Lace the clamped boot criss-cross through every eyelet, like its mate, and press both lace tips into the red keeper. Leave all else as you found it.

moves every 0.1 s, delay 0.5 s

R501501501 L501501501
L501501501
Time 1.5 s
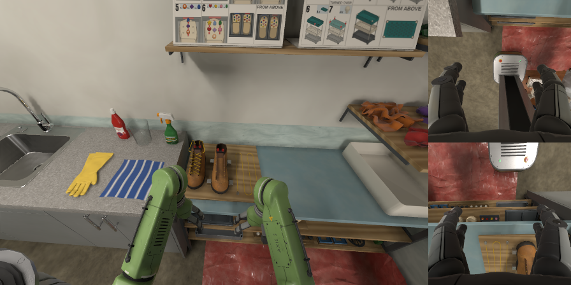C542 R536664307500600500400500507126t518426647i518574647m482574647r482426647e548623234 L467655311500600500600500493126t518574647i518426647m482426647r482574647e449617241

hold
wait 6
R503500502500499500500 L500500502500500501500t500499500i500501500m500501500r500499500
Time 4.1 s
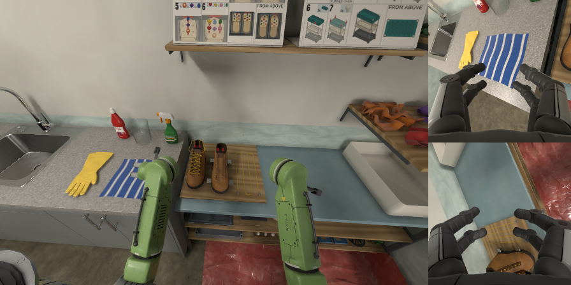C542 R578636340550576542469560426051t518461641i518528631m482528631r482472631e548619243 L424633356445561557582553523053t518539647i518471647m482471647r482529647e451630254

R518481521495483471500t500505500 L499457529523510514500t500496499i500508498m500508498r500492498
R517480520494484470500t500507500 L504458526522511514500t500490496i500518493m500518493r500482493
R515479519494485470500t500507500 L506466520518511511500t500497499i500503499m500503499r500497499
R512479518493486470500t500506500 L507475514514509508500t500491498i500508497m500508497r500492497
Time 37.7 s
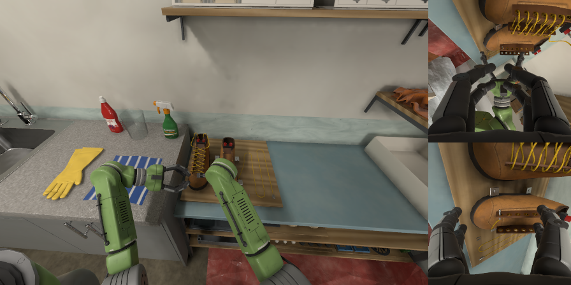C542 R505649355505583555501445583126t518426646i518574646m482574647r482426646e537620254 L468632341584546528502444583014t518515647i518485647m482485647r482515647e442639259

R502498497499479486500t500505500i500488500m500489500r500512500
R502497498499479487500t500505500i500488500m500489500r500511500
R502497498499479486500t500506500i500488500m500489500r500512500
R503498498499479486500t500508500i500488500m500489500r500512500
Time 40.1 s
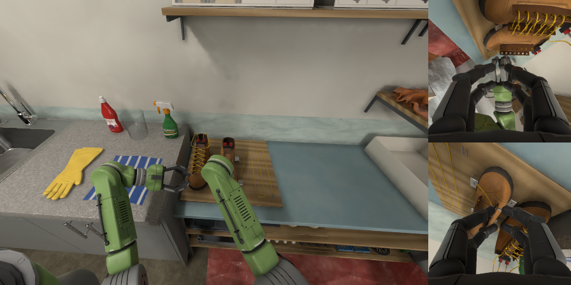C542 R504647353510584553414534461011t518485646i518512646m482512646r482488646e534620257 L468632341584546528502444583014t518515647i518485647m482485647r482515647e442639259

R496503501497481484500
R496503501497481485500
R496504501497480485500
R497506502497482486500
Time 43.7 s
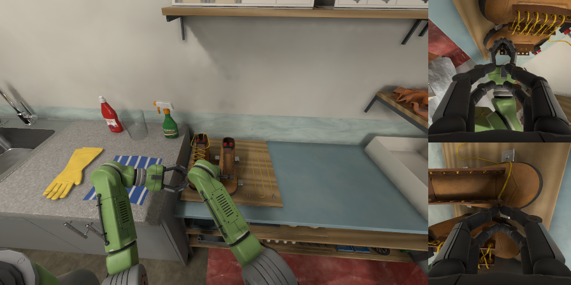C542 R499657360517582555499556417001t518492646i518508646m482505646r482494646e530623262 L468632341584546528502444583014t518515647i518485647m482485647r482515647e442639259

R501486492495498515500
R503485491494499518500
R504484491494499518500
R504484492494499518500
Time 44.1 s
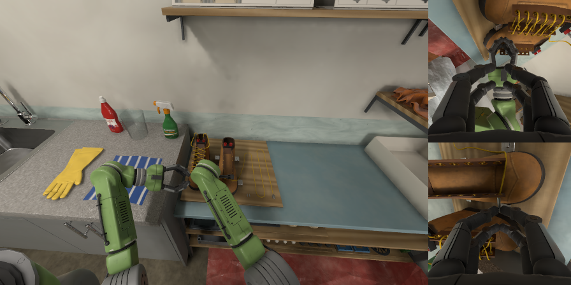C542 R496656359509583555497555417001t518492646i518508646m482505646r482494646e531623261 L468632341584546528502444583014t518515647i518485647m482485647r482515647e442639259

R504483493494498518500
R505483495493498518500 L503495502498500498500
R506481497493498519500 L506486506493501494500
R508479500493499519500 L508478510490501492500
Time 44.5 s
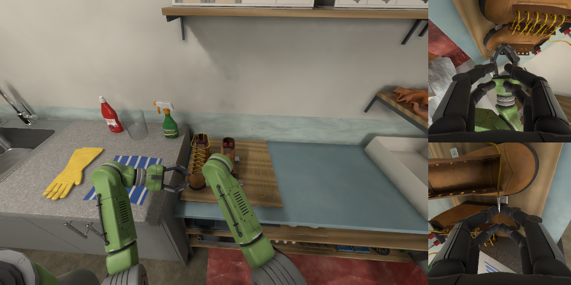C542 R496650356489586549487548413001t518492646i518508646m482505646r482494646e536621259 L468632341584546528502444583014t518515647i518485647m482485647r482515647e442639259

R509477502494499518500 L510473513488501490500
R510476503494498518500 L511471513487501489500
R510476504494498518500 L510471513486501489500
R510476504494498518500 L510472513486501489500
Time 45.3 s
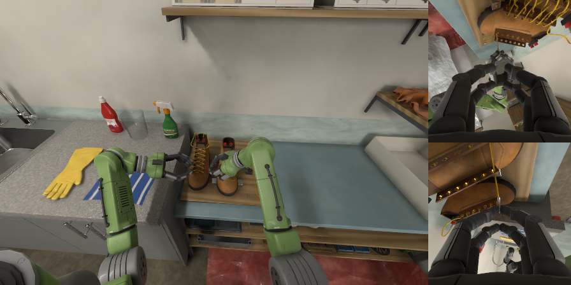C542 R499632354442575533473520406001t518492646i518508646m482505646r482494646e545615264 L473619347592535518496463593014t518515647i518485647m482485647r482515647e438631273

R509476503494499519500 L511472513487500489500
R510477503494499519500 L511471513487501489500
R510477503494498518500 L511471512486501489500
R509477503494498518500 L513474511486501488500
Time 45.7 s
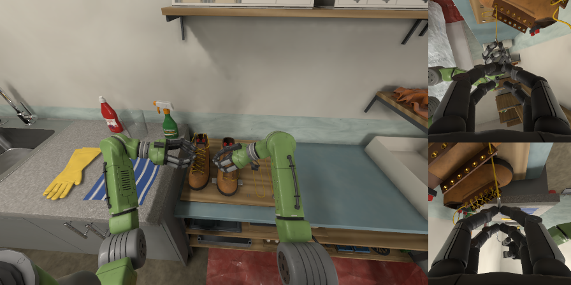C542 R502621356423559526471504404001t518492646i518508646m482505646r482494646e549611268 L477606353597523510494484598014t518515647i518485647m482485647r482515647e437626282

R509477503494499519500 L517478509486500488500
R509477502494499519500 L521486505487500489500
R509477502494498518500 L523495500489500490500
R508477503494498518500 L524502497491501492500
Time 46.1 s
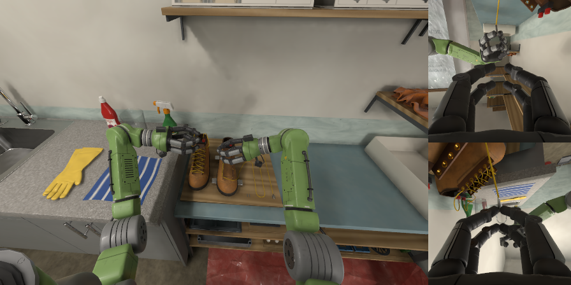C542 R506610358410538520474488404001t518492646i518508646m482505646r482494646e554609273 L482593359600508505495505600014t518515647i518485647m482485647r482515647e437621289

R508477503494499519500 L524506496492501493500
R508478503494499518500 L523507496492500493500
R508479502495499517500 L522506495493500494500
R506484501496499513500 L516504496495500496500
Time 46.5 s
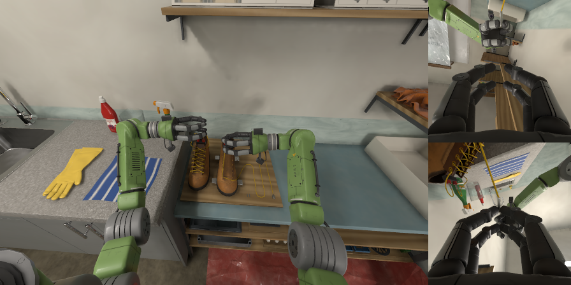C542 R509600359402514515481474405001t518492646i518508646m482505646r482494646e556607276 L489585362600493504498526597014t518515647i518485647m482485647r482515647e441621290

R503493500498500507500 L508503497
hold
hold
R501500498
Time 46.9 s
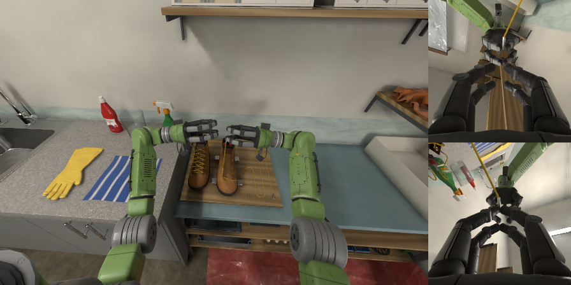C542 R512589361401489513492462408001t518492646i518508646m482505646r482494646e558608278 L498587361598483504502538593014t518515647i518485647m482485647r482515647e445625286

R502500498
hold
hold
hold
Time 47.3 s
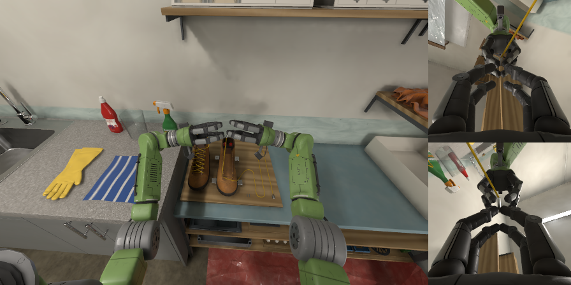C542 R513586361403481513496459409001t518492646i518508646m482505646r482494646e558608278 L501588360598481505504541591014t518515647i518485647m482485647r482515647e446625285

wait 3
L506502498
L511505498
L513506497
L511505497
L507504498
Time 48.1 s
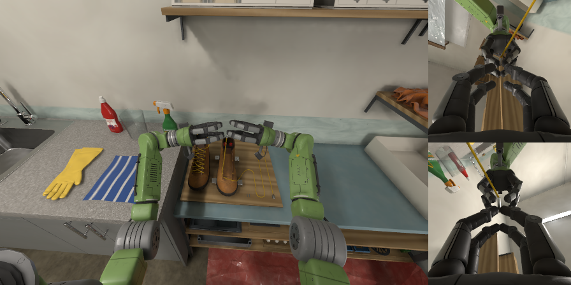C542 R513586361403481513496459409001t518492646i518508646m482505646r482494646e558608278 L501588360598481505503541591014t518515647i518485647m482485647r482515647e446625285

hold
hold
hold
Lt500494500i500505500m500505500r500495500
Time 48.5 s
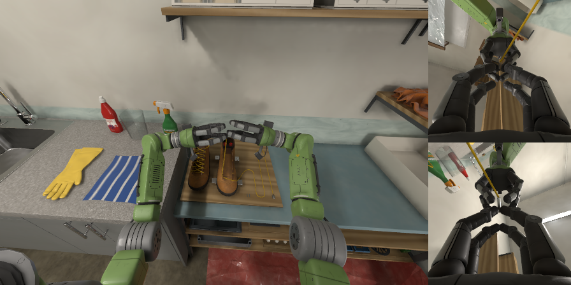C542 R513586361403481513496459409001t518492646i518508646m482505646r482494646e558608278 L505589360598481505504541591014t518515647i518485647m482485647r482515647e447626284

hold
Lt500494500i500506500m500505500r500495500
Lt500494500i500506500m500505500r500495500
Lt500499500i500503500m500505500r500495500
Lt500498499i500503499m500501500r500499500
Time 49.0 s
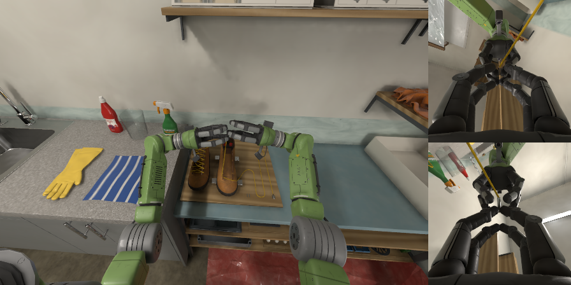C542 R513586361403481513496459409001t518492646i518508646m482505646r482494646e558608278 L506590360598481505504541591014t518515647i518485647m482485647r482515647e448627284

Lt500493497i500510496m500507497r500494497
Lt500491497i500512495m500509496r500491496
hold
Lt500492497
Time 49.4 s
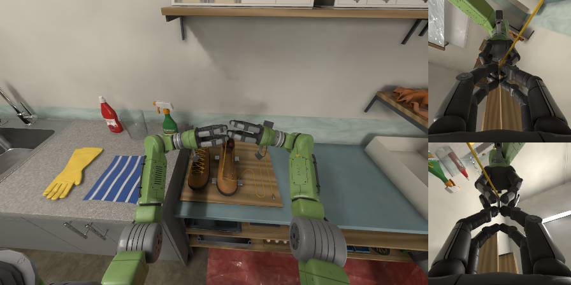C542 R513586361403481513496459409001t518492646i518508646m482505646r482494646e558608278 L506590360598481505503541591002t518508648i518490648m482492647r482508647e448627284

hold
hold
hold
hold
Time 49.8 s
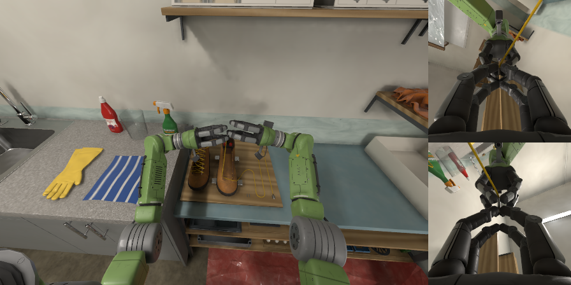C542 R513586361403481513496459409001t518492646i518508646m482505646r482494646e558608278 L506590360598481505503541591001t518508647i518491647m482494646r482506646e448627284

Rt500503499i500495498m500496498r500504498
Rt500499500i500499500m500499500r500501500
Ri500501500m500501500r500499500
Rt500499500i500502500m500502500r500498500
Rt500498500i500502500m500502500r500498500
Rt500497500i500503500m500503500r500497500
Rt500496500i500504500m500506500r500495500
Rm500506500r500495500
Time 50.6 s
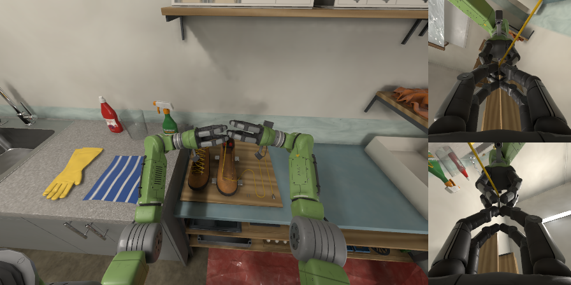C542 R513586361403481513496459409003t518490647i518509647m482506646r482493646e558608278 L506590360598481505503541591001t518508647i518491647m482494646r482506646e448627284

hold
Rr500497501
Ri500501500
hold
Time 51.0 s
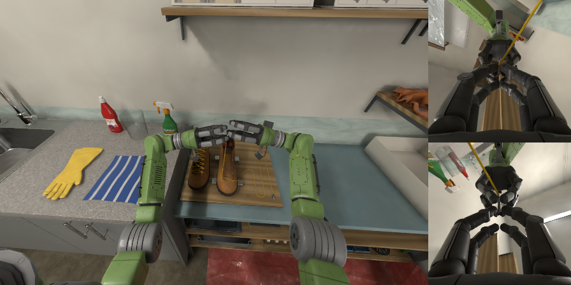C542 R513586361403481513496459409008t518488647i518512647m482509646r482490646e558608278 L506590360598481505503541591001t518508647i518491647m482494646r482506646e448627284

Rm500501500
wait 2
R509504497 L500508501504499505500t500489495i500515493m500511495r500489495
R518508495501500499500 L499516504508499511500i500516493m500512494r500488494
R524512493504500496500 L498520505509498515500
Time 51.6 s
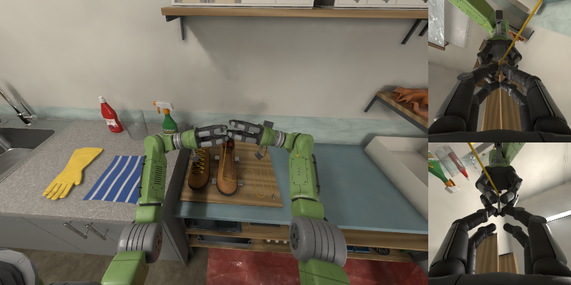C542 R513586361403481513496459409013t518485647i518515647m482515646r482485647e558608278 L506590360598481505503541591001t518508647i518491647m482494646r482506646e448627284

R525515492508500493500 L499521505510498516500t500489495m500512494r500488494
R523517492511500490500 L498521505510498516500
R521517492513500488500 L498521505510498516500
R519517491513500487500 L498521505510498517500
R519517491513501487500 L498521505511498517500
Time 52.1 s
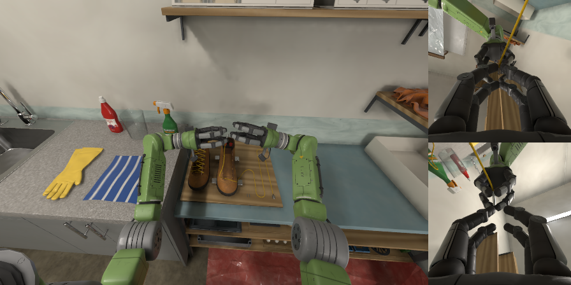C542 R519589360402483513494461408013t518485647i518515647m482515646r482485647e560609278 L505596362600493505497532595001t518507647i518491647m482494646r482506646e447626285

R519517491513501487500e504497496 L498522505511497516500
R519517492513500487500 L499522505510497516500
R519517492513500487500 L499522505510498516500
R518518491513500487500 L499522505510498516500
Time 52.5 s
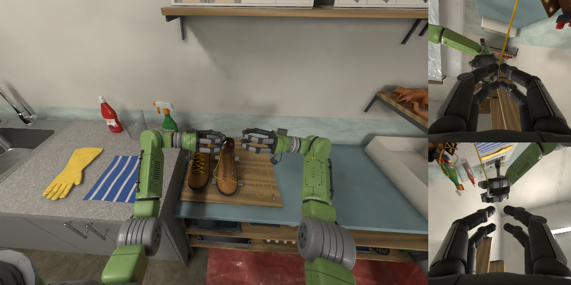C542 R527597356401497512489479403013t518485647i518515647m482515646r482485647e564609277 L504606364598515509489516598000t518507647i518491647m482494646r482506646e447624287

R518518491513501487500 L499521505510498516500
R518517491513501487500 L500521504510498516500
R519517491513500487500 L503519502510497516500
R519517491513500487500 L505518500510497516500
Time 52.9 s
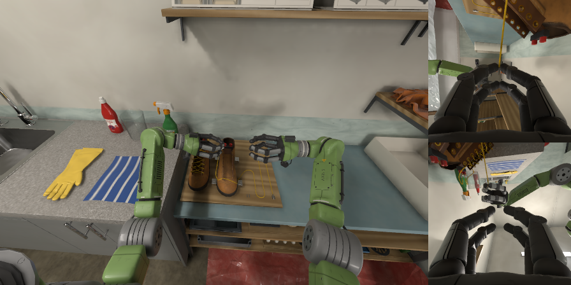C542 R535605353402514514486501401013t518485647i518515647m482515646r482485647e566610275 L502617367592536516484497599000t518507647i518491647m482494646r482506646e448625287

R519518492512501487500 L506517498510498516500
R518518491512501487500 L507515498510498516500
R518517491513500487500 L509515496510497516500
R518517491513500487500 L511515495511497516500
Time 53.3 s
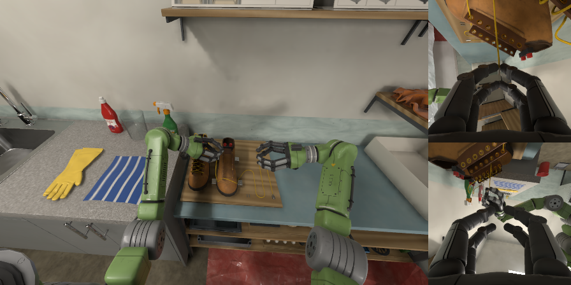C542 R542613350406529520487522403013t518485647i518515647m482515646r482485647e567612271 L502626370581553525484478596000t518507647i518491647m482494646r482506646e450627285

R517517492512501488500 L515517494510498516500
R515515492511501489500 L518517492509498515500
R509509495 L521514490508498511500
R504504498502500498500 L522512489506499507500
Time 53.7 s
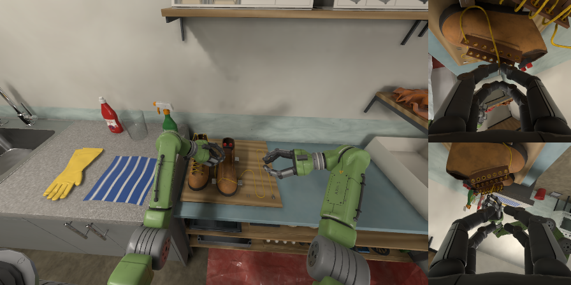C542 R550621347414543528492542410013t518485647i518515647m482515646r482485647e567616266 L504633370566565537488461591000t518507647i518491647m482494646r482506646e454630280

L518512490503500505500
L513514491501500503500
L507515492
L503515492
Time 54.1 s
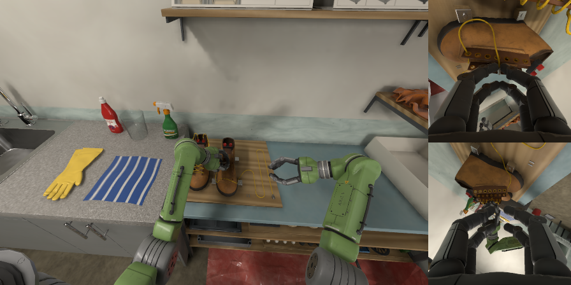C542 R556627344421550535498556417013t518485647i518515647m482515646r482485647e566621262 L510640367551572548495447585000t518507647i518491647m482494646r482506646e459634274

L502514493
L501514494
L501509496
hold
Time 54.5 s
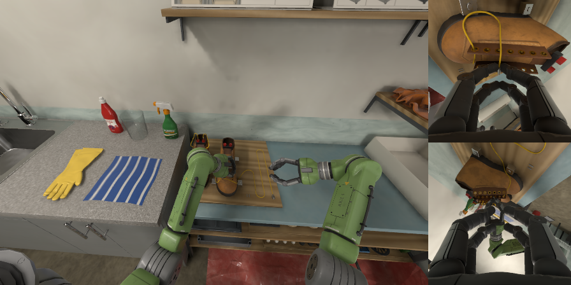C542 R556627344421550535499556417013t518485647i518515647m482515646r482485647e566621262 L515646364547573550498444583000t518507647i518491647m482494646r482506646e461637270

hold
L501500499
hold
hold
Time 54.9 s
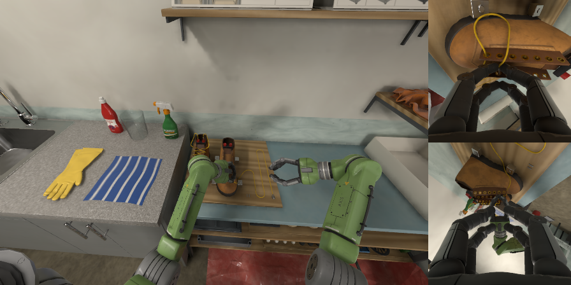C542 R556627344421550535499556417013t518485647i518515647m482515646r482485647e566621262 L516651362547573550498444583000t518507647i518491647m482494646r482506646e460639266

hold
L503501500501500499500
L504502501
L505503500
L507502500
L507502500500499501500
L507502499501498503500
L507502499501497504500
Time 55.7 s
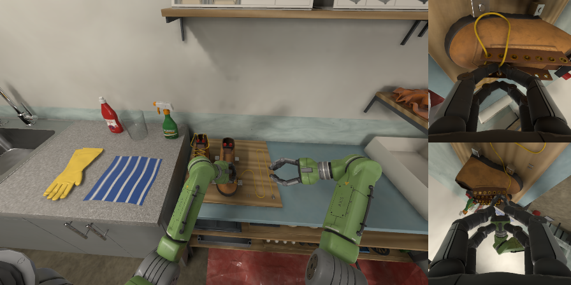C542 R556627344421550535499556417013t518485647i518515647m482515646r482485647e566621262 L516652362548572550497444583000t518507647i518491647m482494646r482506646e460639266

L506502499500497504500
L504501499
hold
hold
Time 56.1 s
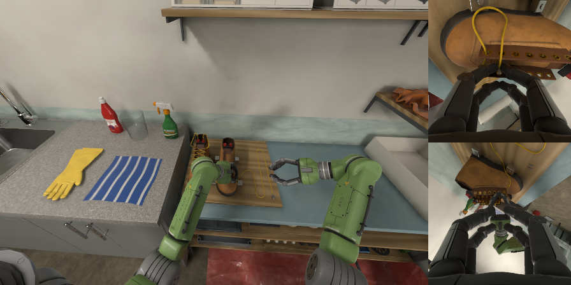C542 R556627344421550535499556417013t518485647i518515647m482515646r482485647e566621262 L519652362546572551497443582000t518507647i518491647m482494646r482506646e461639267

hold
hold
L502502500
hold
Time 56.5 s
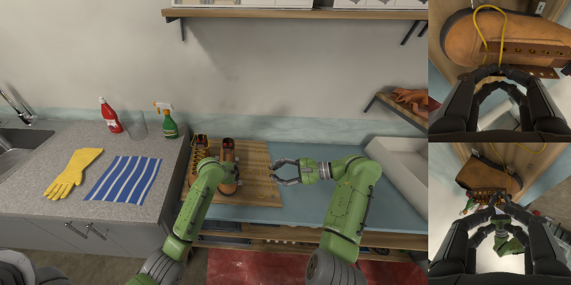C542 R556627344421550535499556417013t518485647i518515647m482515646r482485647e566621262 L520653362542574553497443582000t518507647i518491647m482494646r482506646e462638267

hold
hold
Lt500491495i500514493m500510495r500490495
Lt500497498i500506497m500503498r500497498
Lt500505499i500497499m500494500r500506500
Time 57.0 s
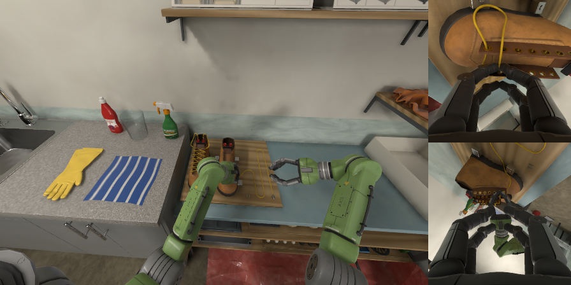C542 R556627344421550535499556417013t518485647i518515647m482515646r482485647e566621262 L520653362542574553497443582000t518507647i518491647m482494646r482506646e462638267

Lt500507500i500494500m500491501r500509501
Lt500507500i500493500m500492501
L501500499i500493501
Lt500501500i500494501
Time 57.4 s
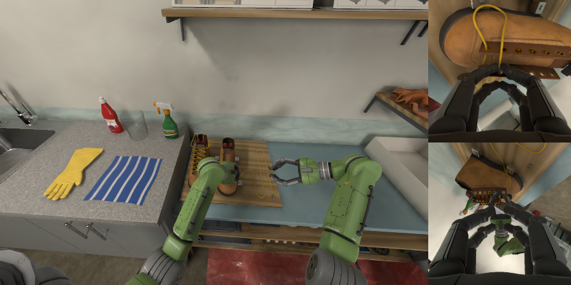C542 R556627345421550535499556417013t518485647i518515647m482515646r482485647e566621262 L520653362542574553497443582001t518508647i518491647m482494646r482506646e462638267

Li500495501
Li500496501
hold
hold
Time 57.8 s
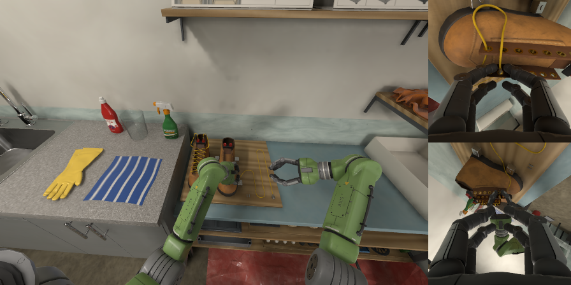C542 R556627344421550535499556417013t518485647i518515647m482515646r482485647e566621262 L520653362542574553497443582013t518516647i518487646m482486647r482514647e462638267

L502494494500497505500
L502487490500494511500i500498501
L504486489500492514500i500501500
L507489492499492515500i500503500
L511495496499492515500
L513500499500491516500
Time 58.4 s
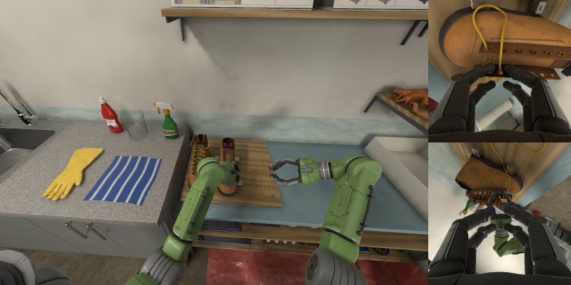C542 R556627344421550535499556417013t518485647i518515647m482515646r482485647e566621262 L520653362541574553497443582016t518515647i518483647m482485647r482515647e463638267

L514502500500491516500
L515503500499491515500
L512506502499493512500
L509509505500495509500
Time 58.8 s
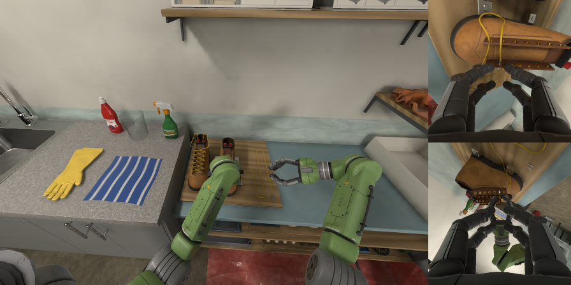C542 R556627345421550535499556417013t518485647i518515647m482515646r482485647e566621262 L522648359517581556499443582015t518515647i518484647m482485647r482515647e471633270

L504512507500497505500
L501513508
L498511506
L498508504
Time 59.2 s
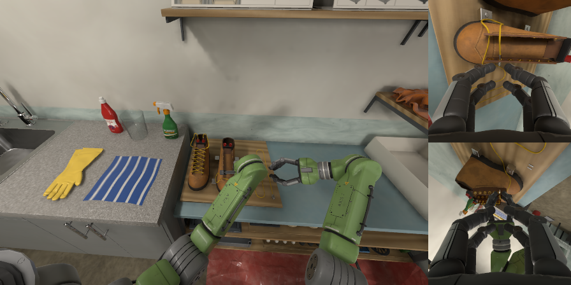C542 R556627344421550535499556417013t518485647i518515647m482515646r482485647e566621262 L526649359494583556501444583014t518515647i518485647m482485647r482515647e482627274

hold
hold
L501500499
hold
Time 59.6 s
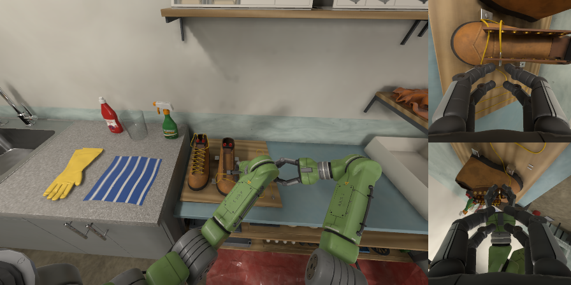C542 R556627344421550535499556417013t518485647i518515647m482515646r482485647e566621262 L527654363487582556501444583014t518515647i518485647m482485647r482515647e484627276

hold
hold
hold
Lt500494500i500506500m500505500r500495500
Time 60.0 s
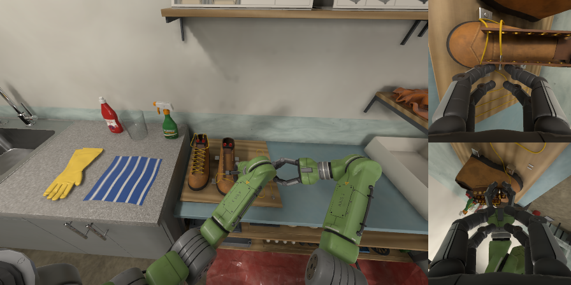C542 R556627344421550535499556417013t518485647i518515647m482515646r482485647e566621262 L526655363487582556501444583014t518515647i518485647m482485647r482515647e484627276

hold
Lt500494500i500506500m500506500r500494500
Lt500494500i500506500m500506500r500494500
Lt500499500i500502500m500506500r500494500
Lt500497499i500505498m500503499r500497499
Lt500494496i500510495m500506496r500494496
Lt500491496i500512494m500509495r500491495
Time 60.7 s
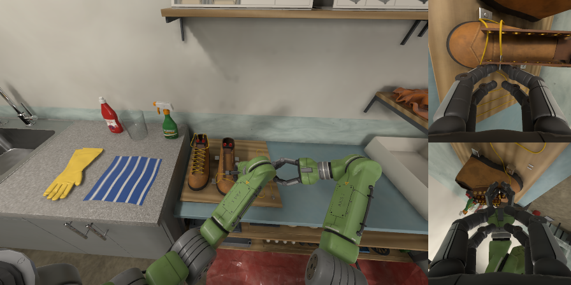C542 R556627344421550535499556417013t518485647i518515647m482515646r482485647e566621262 L526655363487582556501444583004t518510647i518490647m482490647r482510647e484627276

L502499499500502498500
L504497498500505493500
L505496497500507490500
L505496497500508489500
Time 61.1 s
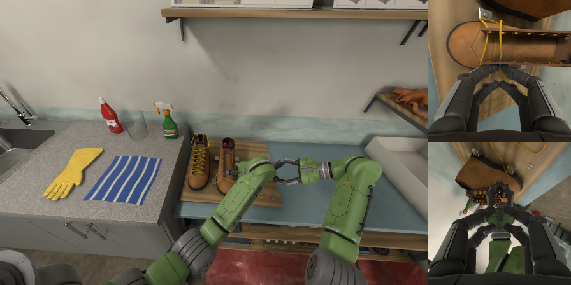C542 R556627344421550535499556417013t518485647i518515647m482515646r482485647e566621262 L526655363487582556501444583001t518509647i518491647m482493646r482506647e484627276

L505496497501507490500
L505497497501506492500
L504497497499504493500
L504495497498503493500
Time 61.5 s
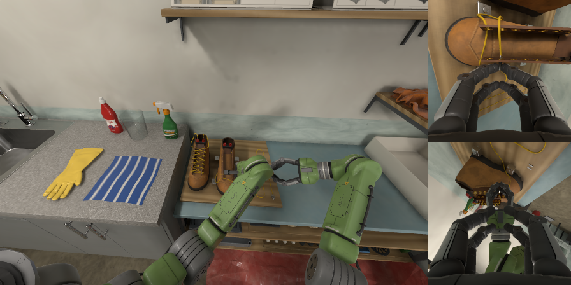C542 R556627344421550535499556417013t518485647i518515647m482515646r482485647e566621262 L527654363498583556502444583001t518508647i518492647m482494646r482506646e480629275

L502491495497502491500
L500488492495502487500
L499485491493502484500
L498484491492502483500
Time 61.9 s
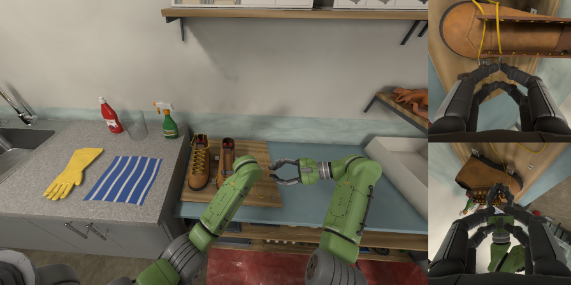C542 R556627344421550535499556417013t518485647i518515647m482515646r482485647e566621262 L530652362513582555502444583001t518508647i518492647m482494646r482506646e476631273

R500498501497500503500 L497484492492502483500
R497493505493499508500 L496484494492502482500
R495489508489499512500 L495485496491502482500
R494489509488499513500 L494485498491502482500
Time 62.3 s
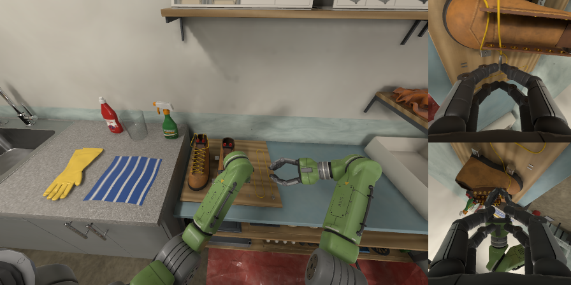C542 R556627344421550535499556417013t518485647i518515647m482515646r482485647e566621262 L530647359530582549495450586001t518508647i518492647m482494646r482506646e472631273

R494489510488499514500 L494486499492502482500
R493488509487500514500 L493485501492502482500
R493488508487500514500 L492485502492502482500e486502506
R494489509488499514500 L492486502492502482500e487503507
